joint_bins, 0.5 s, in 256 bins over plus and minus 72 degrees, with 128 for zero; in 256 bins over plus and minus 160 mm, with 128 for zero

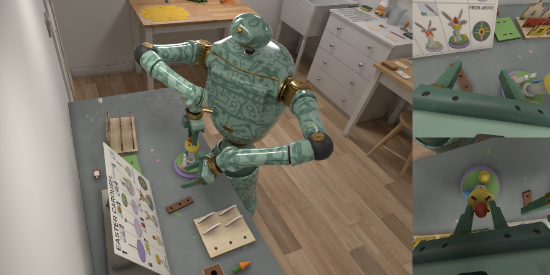R joints 114 19 -101 110 -108 94 -88, 412 -27 174, 1 2 -100, 51 86 2, 34. L joints 105 41 -114 106 -108 22 7, 555 58 126, 38 -66 -65, -87 -50 0, 78. Torso joints 281. Base. Camera 1162 489 1023, -63 -38 -68, -59 80 10

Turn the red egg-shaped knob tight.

132 126 124 127 134 124 66 80 128 128 128 128 128 128 128 180 128 128 128 128
